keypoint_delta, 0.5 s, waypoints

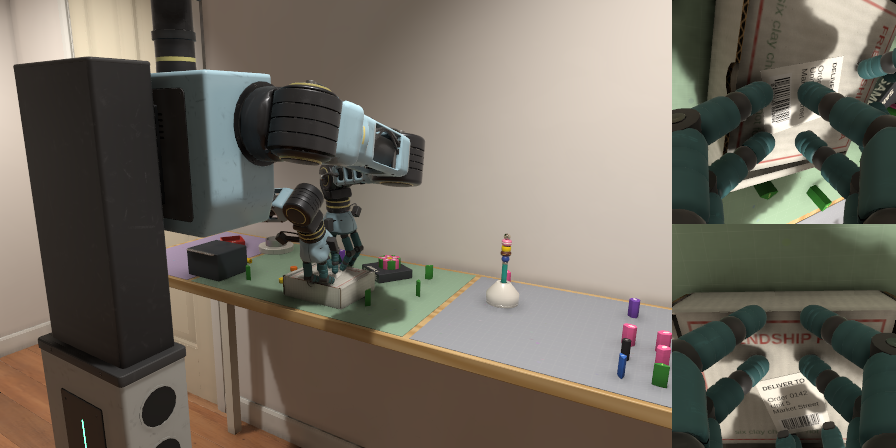R 9 378 1216, 4 100 6, 82 0 -57, 20, tips 19 -18 131, 19 18 131, -19 18 131, -19 -18 131. L -28 377 1125, 18 84 52, 28 -55 79, 14, tips 18 16 131, 19 -14 130, -19 -14 130, -19 16 131. Base. Camera 1245, 0 22 97, 100 1 0

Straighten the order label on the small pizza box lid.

R500505500495499503503500498t500501500i500500500m500500501r500500500 L502505508503495507498505492t500500500i500491503m500488504r500501500 B500500500
